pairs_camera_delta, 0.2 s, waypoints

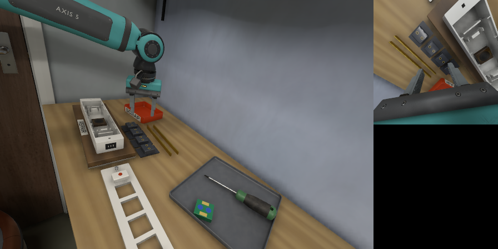R -162 -48 616, -19 83 52, -97 -10 -20, 60. Camera 389, 19 -87 -45

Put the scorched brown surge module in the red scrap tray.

position x=-57 y=-12 z=-3 rotation rx=-0.6 ry=+19.3 rz=+10.0
